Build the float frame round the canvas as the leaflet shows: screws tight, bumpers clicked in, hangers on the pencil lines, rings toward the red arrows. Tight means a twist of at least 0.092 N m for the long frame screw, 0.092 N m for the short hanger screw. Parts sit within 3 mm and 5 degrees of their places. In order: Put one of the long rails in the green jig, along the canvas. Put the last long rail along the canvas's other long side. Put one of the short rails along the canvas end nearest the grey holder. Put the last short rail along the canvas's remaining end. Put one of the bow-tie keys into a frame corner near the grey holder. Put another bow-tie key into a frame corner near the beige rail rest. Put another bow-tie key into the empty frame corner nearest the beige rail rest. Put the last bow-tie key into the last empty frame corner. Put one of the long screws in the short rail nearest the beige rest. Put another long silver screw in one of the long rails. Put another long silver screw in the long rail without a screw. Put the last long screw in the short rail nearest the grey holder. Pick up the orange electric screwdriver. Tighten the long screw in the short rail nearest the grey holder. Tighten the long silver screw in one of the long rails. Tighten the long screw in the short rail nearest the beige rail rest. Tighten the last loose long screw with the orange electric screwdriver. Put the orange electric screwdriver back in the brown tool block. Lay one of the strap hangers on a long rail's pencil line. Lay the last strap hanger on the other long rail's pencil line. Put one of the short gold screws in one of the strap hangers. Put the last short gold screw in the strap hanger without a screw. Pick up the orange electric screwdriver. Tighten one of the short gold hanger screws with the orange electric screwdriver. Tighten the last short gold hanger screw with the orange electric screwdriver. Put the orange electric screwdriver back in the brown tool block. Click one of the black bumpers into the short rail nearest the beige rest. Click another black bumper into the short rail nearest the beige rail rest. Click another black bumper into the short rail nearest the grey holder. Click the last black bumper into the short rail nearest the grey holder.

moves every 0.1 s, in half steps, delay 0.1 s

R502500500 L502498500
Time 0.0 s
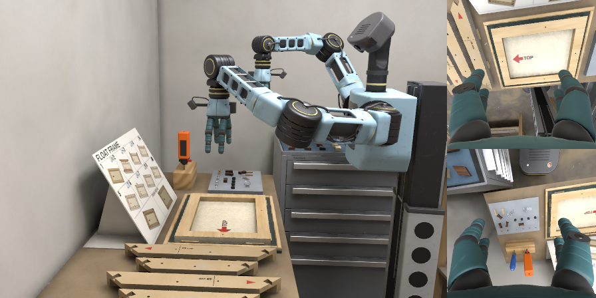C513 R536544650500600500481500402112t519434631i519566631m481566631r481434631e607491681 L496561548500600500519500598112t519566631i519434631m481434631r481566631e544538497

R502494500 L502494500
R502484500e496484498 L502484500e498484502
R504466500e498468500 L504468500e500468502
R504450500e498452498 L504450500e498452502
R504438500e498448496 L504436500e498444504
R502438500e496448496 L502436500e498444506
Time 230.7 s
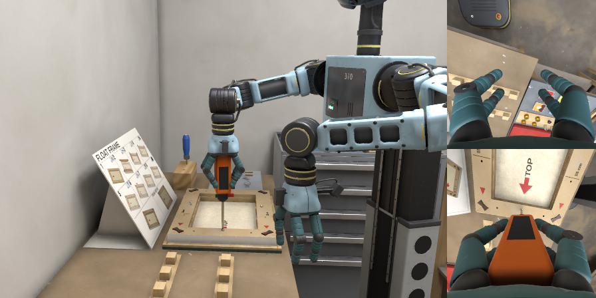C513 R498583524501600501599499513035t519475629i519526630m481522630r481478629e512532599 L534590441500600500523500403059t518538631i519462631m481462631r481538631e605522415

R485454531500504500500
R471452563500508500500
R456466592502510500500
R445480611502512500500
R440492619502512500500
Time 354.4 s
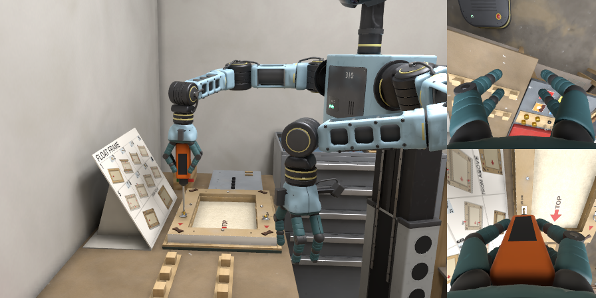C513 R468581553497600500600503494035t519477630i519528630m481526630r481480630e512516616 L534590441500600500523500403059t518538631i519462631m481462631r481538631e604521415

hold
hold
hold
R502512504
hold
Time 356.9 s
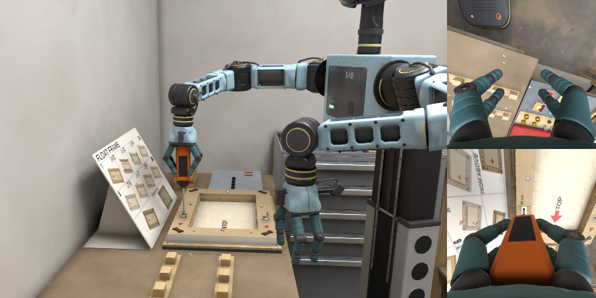C513 R468582553497600500600503496035t518477630i519528630m481527630r481481630e512517616 L534590441500600500523500403059t518538631i519462631m481462631r481538631e604521415

hold
R500512506
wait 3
R500512506500498498500
R500510502502490498500
R500508502502482498500
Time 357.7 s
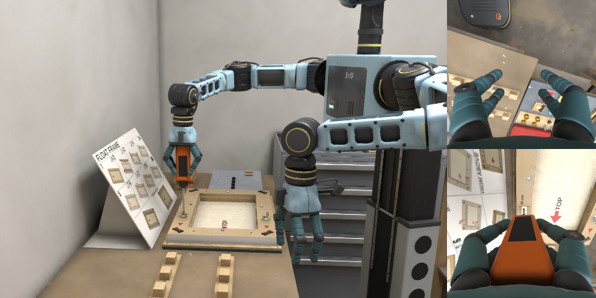C513 R468582553497600500600503499035t519477630i519528630m481527630r481481630e512517616 L534590441500600500523500403059t518538631i519462631m481462631r481538631e605521415

R502506502502482500500
R502506504500486500500
hold
hold
hold
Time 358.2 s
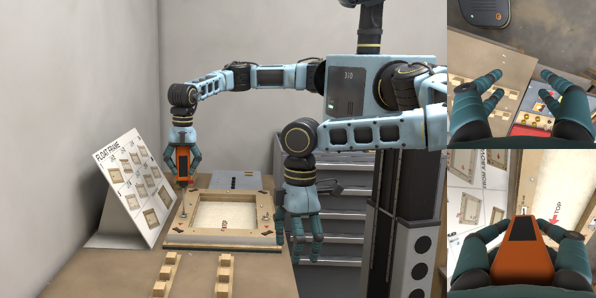C513 R468582553497600500600502508035t519477630i519528630m481526630r481481630e512517616 L534590441500600500523500403059t518538631i519462631m481462631r481538631e605521415

R502488504
R502466504
R500436506
R503418514
R500430550500502500500
R496454592500504500500
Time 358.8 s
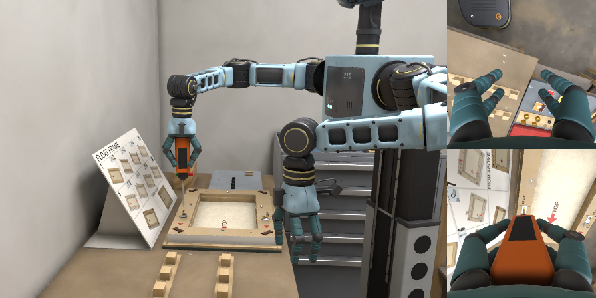C513 R468574553497600500600503508035t519477630i519528630m481527630r481481630e513514617 L533590441500600500523500403059t518538631i519462631m481462631r481538631e605521415

R492480629500508500500
R487492645500508498500
R487500651500508498500
R489500649502508498500
R491500649502508500500
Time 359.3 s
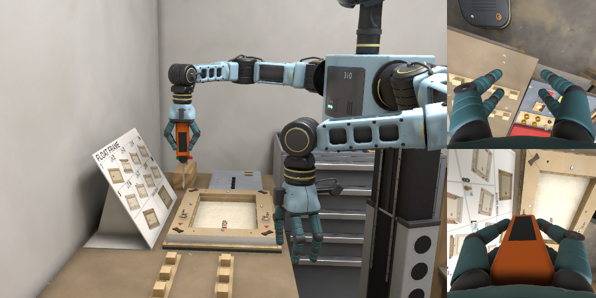C513 R466569578498600500600502504035t519477630i519528630m481527630r481481630e520512634 L533590441500600500523500403059t518538631i519462631m481462631r481538631e605521415

R491498647502508500500
R491500647502508500500
R491500647502508500500e546496546
R491500651500508500500
R489498649500508500500
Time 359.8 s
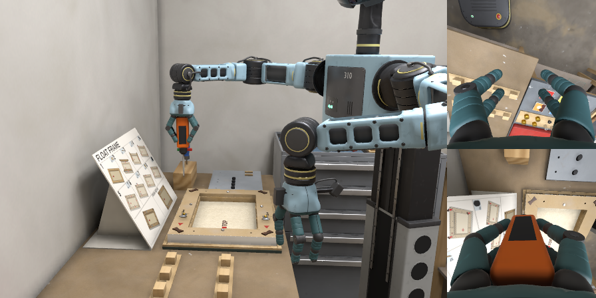C513 R463569610498600500600502498035t519477630i519528630m481527630r481481630e531513648 L533590441500600500523500403059t518538631i519462631m481462631r481538631e605521415

R491498647502508500500
R493498645502508502500
R493502641502506502500
R494506628502506502500
R497512594
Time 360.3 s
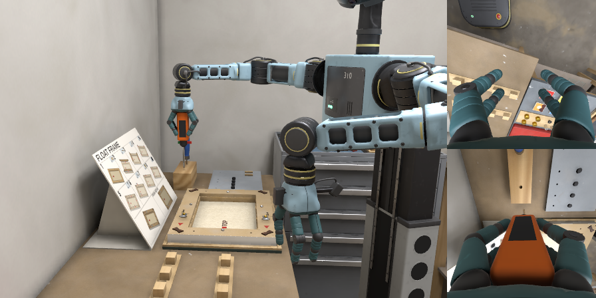C513 R461570641498600500600502492035t519477630i519528630m481527630r481481630e538514654 L533590441500600500523500403059t518538631i519462631m481462631r481538631e605521415

R497516554502504500500
R499512520
hold
hold
hold
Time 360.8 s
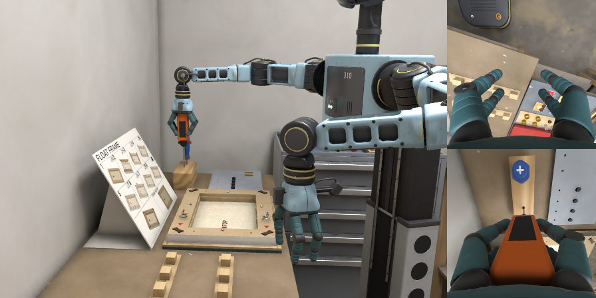C513 R460573654498600500599502490035t519477630i519528630m481527630r481481630e538515654 L533590441500600500523500403059t518538631i519462631m481462631r481538631e605521415

hold
R502496500
R502496500
hold
hold
hold
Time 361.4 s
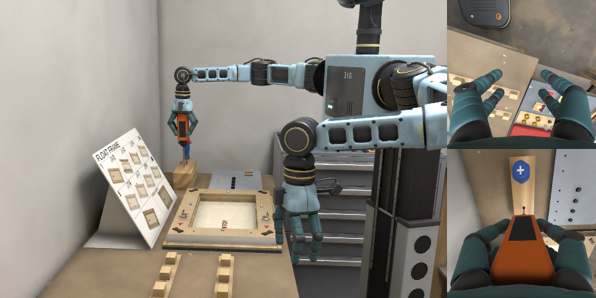C513 R460573655498600501599502490035t519477630i519528630m481527630r481481630e538515654 L533590441500600500523500403059t518538631i519462631m481462631r481538631e605521415

hold
hold
R504496498
R504494496
R504494494
R504494496
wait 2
